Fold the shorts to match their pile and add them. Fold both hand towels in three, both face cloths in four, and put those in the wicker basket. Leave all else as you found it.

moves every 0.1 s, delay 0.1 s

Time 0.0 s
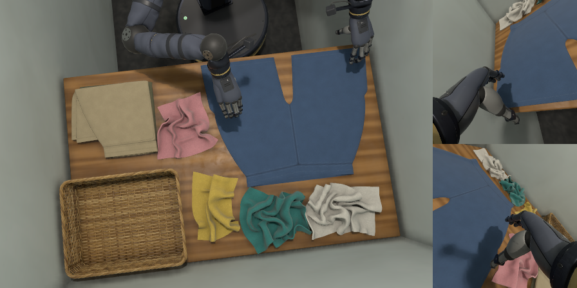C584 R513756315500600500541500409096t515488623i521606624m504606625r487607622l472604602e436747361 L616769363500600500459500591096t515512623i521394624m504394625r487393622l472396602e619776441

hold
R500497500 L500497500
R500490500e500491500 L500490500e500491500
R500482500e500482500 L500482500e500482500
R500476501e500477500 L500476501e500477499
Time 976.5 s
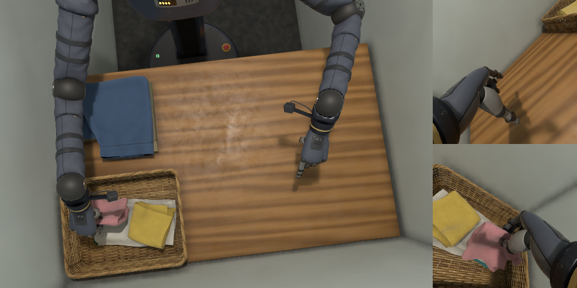C584 R408755213500600495494495400006t515539623i521561625m504560625r487555621l472557609e390733314 L568749264497598480515521597072t515513623i516395624m506457574r490460566l479461559e599723371

R499508488
R499508488498501501500
R498508488
R499509489498501500500
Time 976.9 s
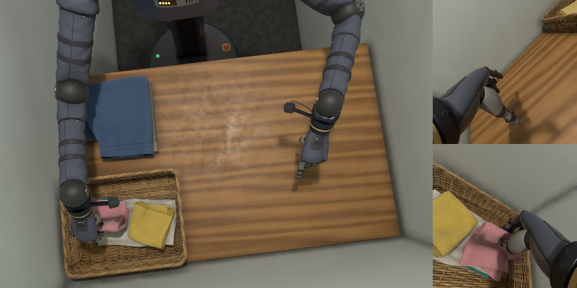C584 R408759208499600493493493401006t515539623i521561625m504560625r487555621l472557609e392731312 L568749264497598480515521597072t515513623i516395624m506457574r490460566l479461559e599723371

R499507491
R499505494
R499502497
hold
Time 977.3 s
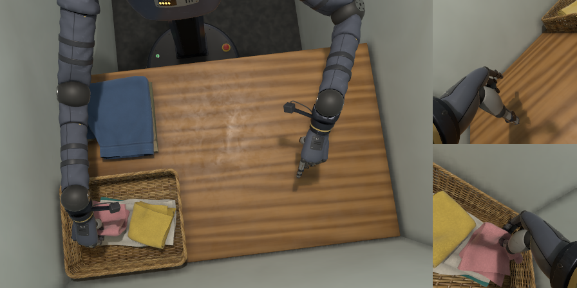C584 R407762204499600492492492401006t515539623i521561625m504560625r487555621l472557609e395730310 L568749264497598480515521597072t515513623i516395624m506457574r490460566l479461559e599723371

hold
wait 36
R500501498499500500500
R501503496
R501505494498500500500
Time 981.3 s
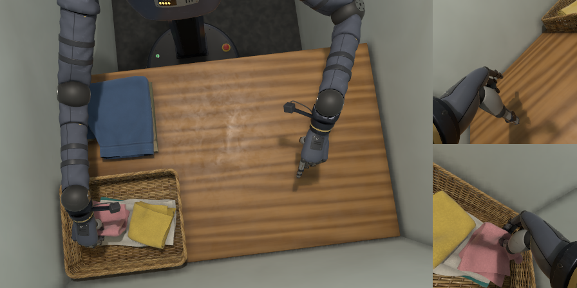C584 R407762204499600491492491401006t515539623i521561625m504560625r487555621l472557609e395730310 L568749264497598480515521597072t515513623i516395624m506457574r490460566l479461559e599723371

R501507492497499500500
R501508492497499501500
R501507492497499501500
R500508493496500500500
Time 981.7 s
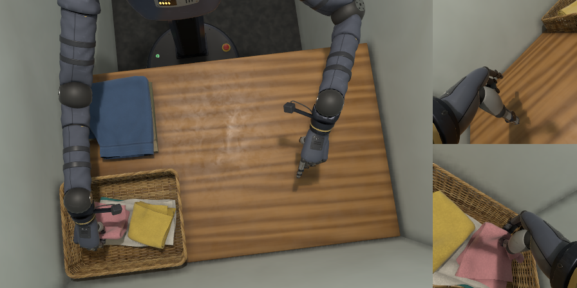C584 R407765201499599488493488401006t515539623i521561625m504561625r487555621l472557609e397729309 L568749264497598480515521597072t515513623i516395624m506457574r490460566l479461559e599723371

R500509493496500500500
R500510494497500500500
R500509494497500500500
R500508496
